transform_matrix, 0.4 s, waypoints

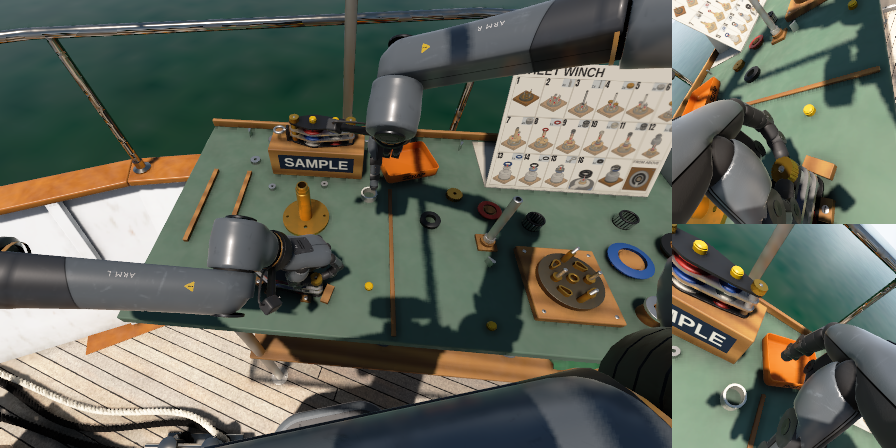R 581 -186 164, 0 0 -100, 91 -42 0, 71, tips 17 -13 122, 29 105 124, 6 44 75, -13 40 67. L 393 -17 57, 1 1 -100, -36 93 1, 8, tips 17 -30 107, 26 -64 108, 6 -45 64, -14 -43 56. Base. Head -10 54. Camera 122 -12 609, 58 -10 -81, -17 -99 0
right matrix: 0.419 0.908 -0.003 0.581 0.908 -0.419 -0.004 -0.186 -0.005 -0.001 -1.000 0.164; gripper: 0.071; thumb: 0.017 -0.013 0.122; index: 0.029 0.105 0.124; middle: 0.006 0.044 0.075; ring: -0.013 0.040 0.067
left matrix: -0.934 -0.356 0.011 0.393 -0.356 0.935 0.014 -0.017 -0.016 0.009 -1.000 0.057; gripper: 0.008; thumb: 0.017 -0.030 0.107; index: 0.026 -0.064 0.108; middle: 0.006 -0.045 0.064; ring: -0.014 -0.043 0.056
base: 0.000 0.000 0.000
head: -0.173 0.942

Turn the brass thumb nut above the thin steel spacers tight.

right matrix: 0.419 0.908 -0.003 0.581 0.908 -0.419 -0.004 -0.186 -0.004 -0.001 -1.000 0.164; middle: 0.006 0.044 0.076
left matrix: -0.973 -0.229 0.010 0.394 -0.229 0.973 0.013 -0.018 -0.013 0.011 -1.000 0.058; gripper: 0.000; thumb: 0.020 -0.047 0.099; index: 0.025 -0.048 0.099; ring: -0.013 -0.043 0.056
